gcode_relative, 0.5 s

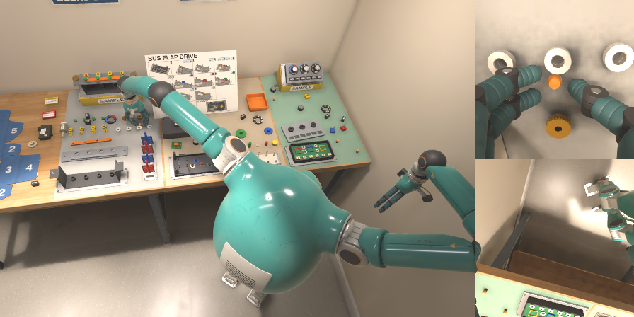R 291 -301 245, 0 0 -100, -93 36 0, 126, tips 0 -75 146, 12 74 147, -12 74 147. L 86 797 20, 1 -8 -100, -63 78 -7, 22, tips 0 20 146, 12 -19 147, -12 -19 147. Base. Camera -491 -70 1217, 49 26 -83, 57 -81 8

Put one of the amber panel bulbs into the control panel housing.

T2 G91 G1 X0.0 Y0.0 Z0.0 A0.0 B0.0 C0.0 S10.4
T2 M100 (thumb) 0.0 -6.5 0.4
T2 M100 (index) 0.0 6.4 -0.1
T2 M100 (middle) 0.0 6.4 -0.1
